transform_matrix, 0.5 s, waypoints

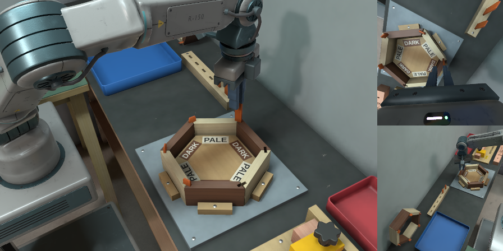R 505 -227 130, 1 0 -100, 90 44 1, 14. Camera 117 -742 654, 34 65 -68, 86 -51 -7
matrix: -0.439 0.898 0.009 0.505 0.898 0.439 0.000 -0.227 -0.004 0.008 -1.000 0.130; gripper: 0.014

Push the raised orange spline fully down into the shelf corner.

matrix: -0.440 0.898 0.005 0.505 0.898 0.440 0.002 -0.227 -0.001 0.005 -1.000 0.084
